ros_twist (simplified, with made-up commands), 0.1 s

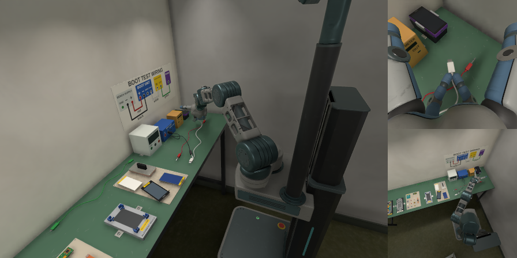R 548 -285 72, 42 -52 -74, -89 -8 -45, 120, tips 0 -126 136, 126 0 136, 0 13 159, -13 0 159. Base. Camera 6 752 635, 42 -76 -49, -89 -44 -9

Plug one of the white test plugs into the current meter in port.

twist: {linear: {x: 0.059, y: 0.075, z: -0.005}, angular: {x: -0.08, y: 0.05, z: 0.93}}
gripper: {position: 0.105}
thumb: {thumb_x: 0.000, thumb_y: 0.000, thumb_z: 0.000}
index: {index_x: 0.000, index_y: 0.000, index_z: 0.000}
middle: {middle_x: 0.000, middle_y: 0.000, middle_z: 0.000}
ring: {ring_x: 0.000, ring_y: 0.000, ring_z: 0.000}
cmd_vel: {linear: {x: 0.000, y: 0.000}, angular: {z: 0.00}}
